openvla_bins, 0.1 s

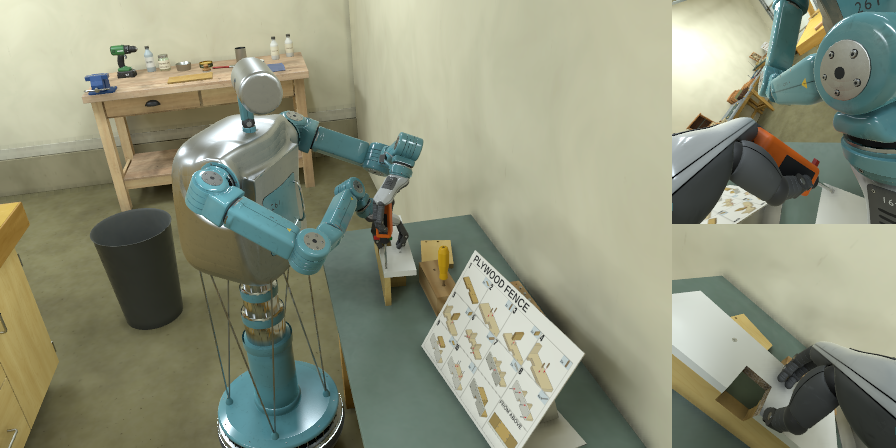R 162 61 1809, 10 88 47, 100 -9 -4, 40, tips 15 19 124, 21 75 125, 4 75 125. L 137 0 1645, 7 89 45, 59 -40 71, 32, tips 28 -22 124, 16 -71 125, 4 -66 124. Base. Camera 1055, -8 -88 -47

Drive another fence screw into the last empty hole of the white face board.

128 128 128 128 128 128 68 128 128 128 129 128 128 128 128 128 127 123 124 128 128 128 46 127 132 131 128 125 130 128 126 130 128 128 128
